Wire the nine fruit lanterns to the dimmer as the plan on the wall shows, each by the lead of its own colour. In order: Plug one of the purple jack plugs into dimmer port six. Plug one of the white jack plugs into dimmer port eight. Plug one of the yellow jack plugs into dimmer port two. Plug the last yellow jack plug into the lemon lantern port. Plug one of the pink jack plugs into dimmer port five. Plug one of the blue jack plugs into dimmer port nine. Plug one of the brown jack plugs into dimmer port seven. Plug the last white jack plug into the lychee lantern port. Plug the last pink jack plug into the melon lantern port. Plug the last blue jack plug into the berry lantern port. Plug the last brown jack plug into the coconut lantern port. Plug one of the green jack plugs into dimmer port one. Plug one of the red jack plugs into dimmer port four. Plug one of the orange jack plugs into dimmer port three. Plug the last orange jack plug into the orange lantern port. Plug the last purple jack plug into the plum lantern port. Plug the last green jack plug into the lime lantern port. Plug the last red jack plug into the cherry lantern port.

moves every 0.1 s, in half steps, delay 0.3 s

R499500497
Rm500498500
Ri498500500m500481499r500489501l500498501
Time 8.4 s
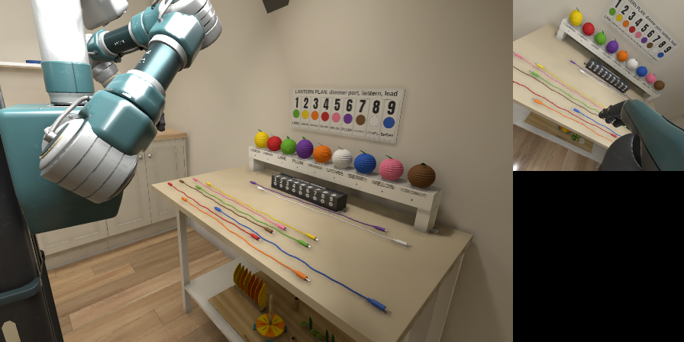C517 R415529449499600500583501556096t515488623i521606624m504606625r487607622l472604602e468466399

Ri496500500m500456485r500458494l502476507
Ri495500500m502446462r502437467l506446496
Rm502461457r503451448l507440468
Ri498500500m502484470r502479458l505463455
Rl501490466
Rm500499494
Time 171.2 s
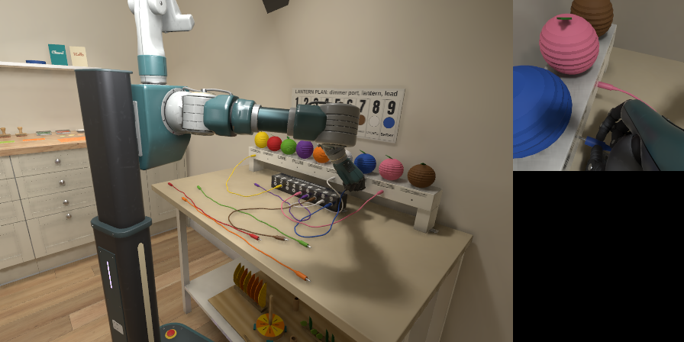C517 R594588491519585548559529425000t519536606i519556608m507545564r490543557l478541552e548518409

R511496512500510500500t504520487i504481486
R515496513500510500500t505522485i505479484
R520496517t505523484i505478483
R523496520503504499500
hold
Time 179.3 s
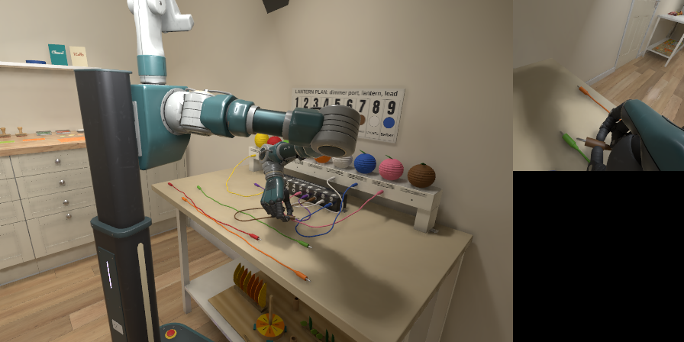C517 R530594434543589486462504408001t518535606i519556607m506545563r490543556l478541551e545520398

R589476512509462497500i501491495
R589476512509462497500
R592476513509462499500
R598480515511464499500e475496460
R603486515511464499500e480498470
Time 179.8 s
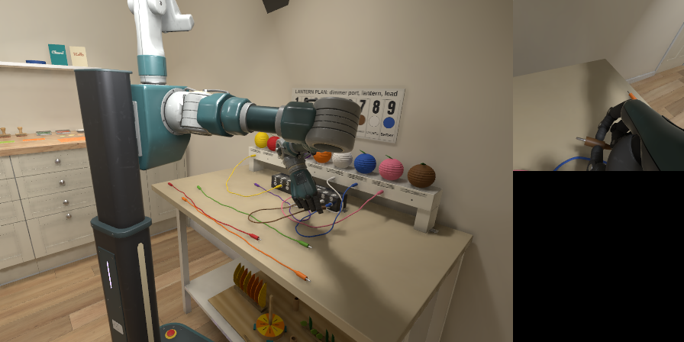C517 R554587438545589508494512401000t518535606i520556608m506545563r490543556l478541551e539516386

R607488514508464501500e486500479
R609492514508464501500
R610496517510466501500
R610498517508468501500
R610502517508468502500
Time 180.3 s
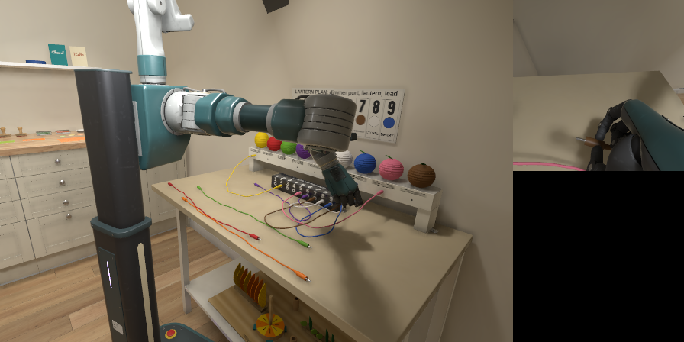C517 R580583443538588529526520406000t518535606i520556608m506545563r490543556l478541551e533514377

R606508516508470502500
R600516516506474502500
R584522513504482499500
R566524511504488499500
R537516508
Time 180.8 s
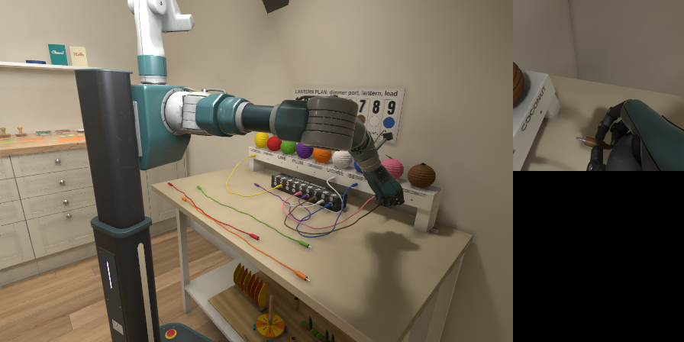C517 R609584447524586545551528419000t518535606i520556608m506545563r490543556l478541551e536515381

R515506507501498498500
R503500505t501508496i500493496m500501499
R501498504t501505498i499495498
R499498502500500500500t501504498i499496498
Rm500500501
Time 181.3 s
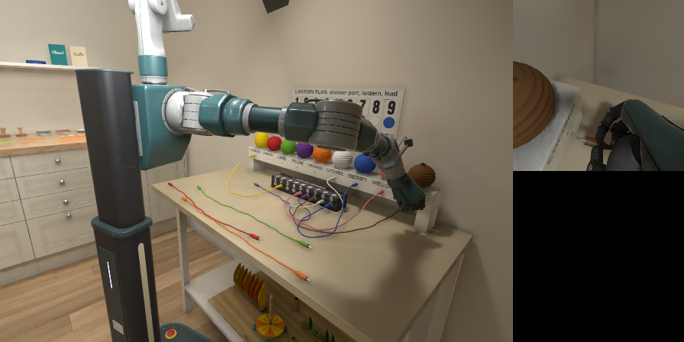C517 R624588450519585549559530425000t518535606i520556608m506545563r490543556l478541551e541516390

hold
hold
R501498503
R504498506
R506498508
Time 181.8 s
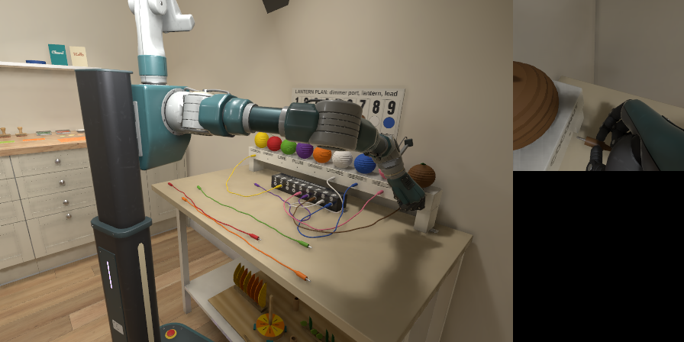C517 R625588451519585549559530425001t519535606i519556608m506545563r490543556l478541551e541516390

R506498508
R506498506
R504496506
R501496504
hold
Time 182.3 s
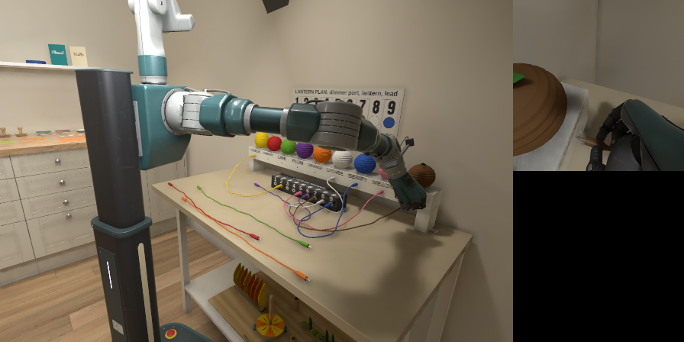C517 R627589453519585549559530425001t519535606i519556608m506545563r490543556l478541551e542517393

hold
R499498502t500506497m500499501r500500501
Rt500510495i501492495l501500501
R501498503500504500500t501514492i503487492
R501496503500506500500t502517490i503484490
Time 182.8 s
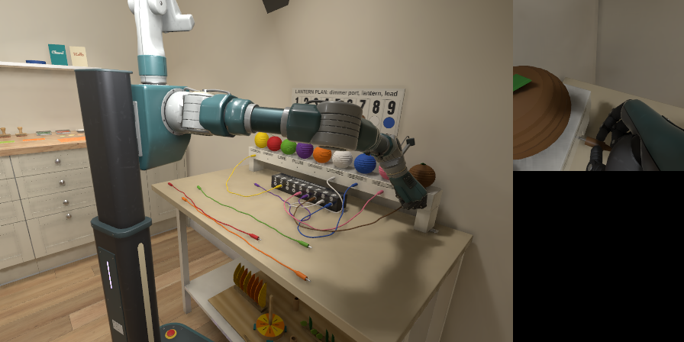C517 R627588453519585549559530425001t519535606i519556608m506545563r490543556l478541551e543517394

R504496506500508500500t503519488i504482488m500501499r500501499l500500499
R506494506500510500500t503521486i504481486
R511494512500510500500t504523485i505479484
R514496515501508498500
R519496519501506498500
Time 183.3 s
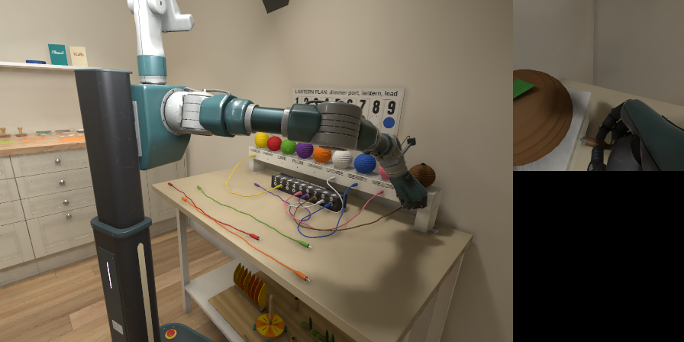C517 R628588454521585548556530422000t517535606i519556608m506545564r490543557l478541551e544517395

R520498521500504500500
R517498518
Rt506518489i504483489
R508496509503496499500t503506497i501494497
R506498506503494499500t502499500i500501500
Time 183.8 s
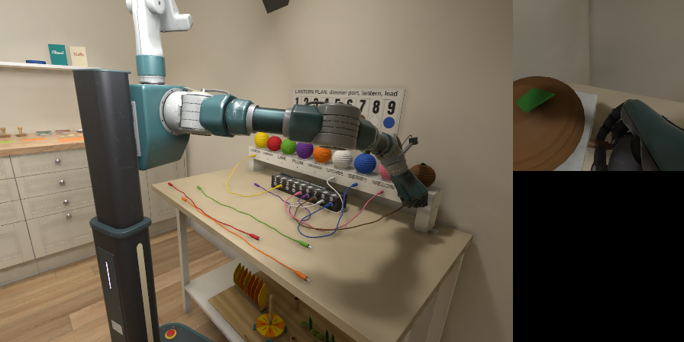C517 R631588456524586546551529419000t513536606i519556608m506545563r490543556l478541551e545518400

R504498506500492500500t502498501
R499500504500492500500t502497501i500502500
R492498498500492500500t501497501i500502500
R489498494500492500500t501494500i499507500m500499502r500499501l500499501
Rt502494501i499509500m500499505r500500503l501498503
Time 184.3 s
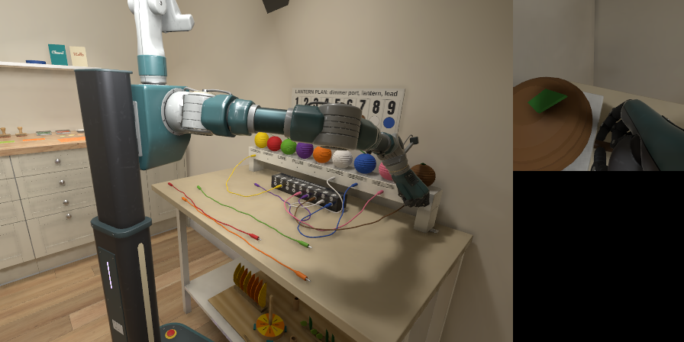C517 R632588457522585547554530422002t514535606i518558608m506545563r490543556l478541551e546518401

Rt502496500i499506500m500498507r500499504l501498505
Rt502499500i500502500m500499507r500499503
Rm500500505r500497504
R494494498m500500503r500498504l500500502
R494480494m500500502r500498503
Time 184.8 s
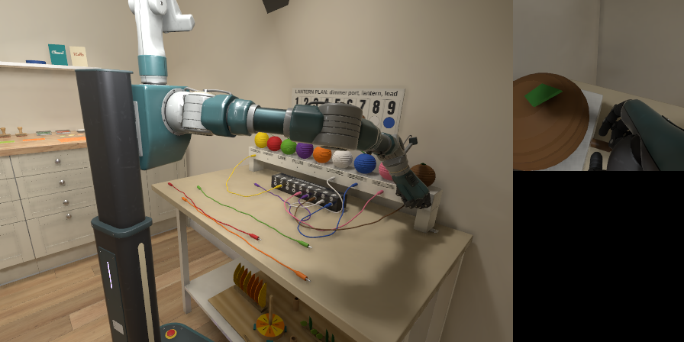C517 R631588456520585548558530424013t516527607i517567608m506543570r490542560l479539555e545518398

R492462487r500500502l500500502
R483444480500504500500r500500502
R470436476498510499500l501500502
R448450479497520497500
R432474484495528496500t500499500i499501500
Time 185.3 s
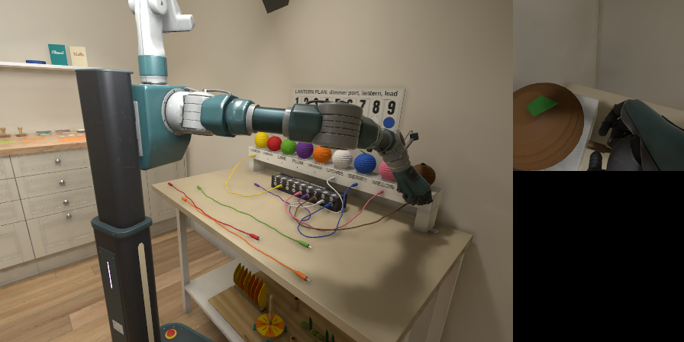C517 R630583454520585548557530424012t517528606i518567608m506543574r490540564l478539558e544517396

R420492487492532498500
R416500487492536498500i500501500
R414506487492538498500
R414512487492538498500
R414518487494538500500
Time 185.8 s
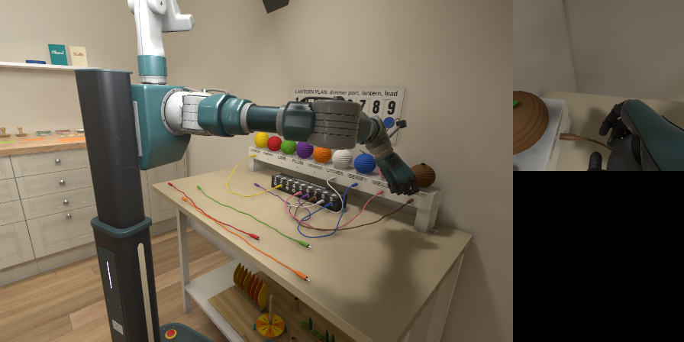C517 R615574449532586539540525412013t517527606i517567608m506543574r490540566l479539559e540515387

R414522487494538500500
R414524487491538501500
R414524487491538501500
R414524487491538501500
R414524487491538501500
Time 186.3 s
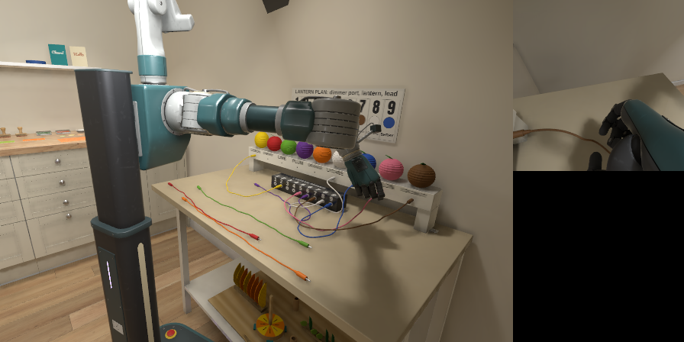C517 R593578445545587520507519402014t517527606i517568608m506543574r490540566l479539559e539515386

R414524487492538504500
R414524487492538504500
R414524487492538504500
R414524487492538504500
R416528487492538504500
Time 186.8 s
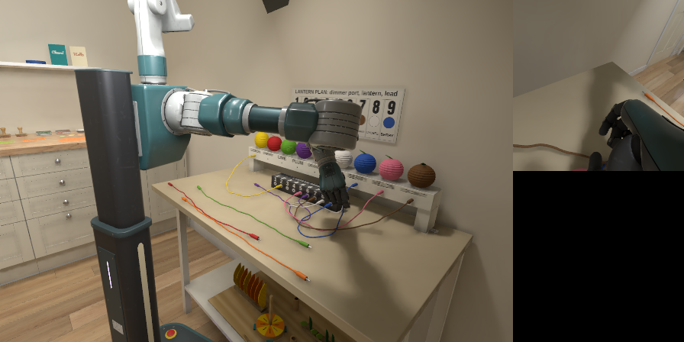C517 R571584441547588498474512404014t517527606i517568608m506543574r490540566l479539559e541516391

R415534485494538506500e509504518
R416542485494538506500e510506520
R420548487494538506500e508508520
R430548490496532505500e507510517
R444542490496526505500
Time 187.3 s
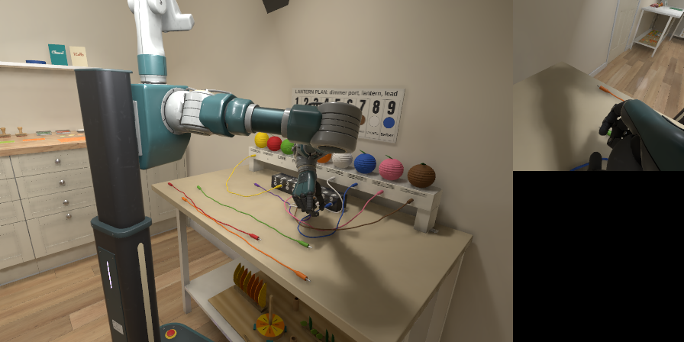C517 R549591436540589477443505418014t517527606i517568608m506543574r490540566l479539559e543518395

R466524495
R486508498499506502500
hold
hold
R498500499
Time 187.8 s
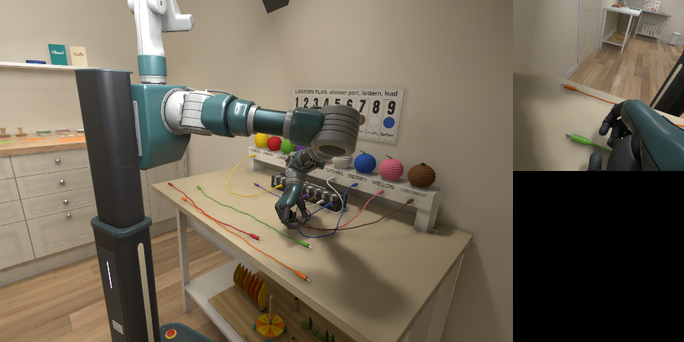C517 R536601434531589466427500432014t517527606i517568608m506543574r490540566l479539559e545520400

hold
R498500499
R498502499
hold
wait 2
R502512480500496500500t501501500i500499500
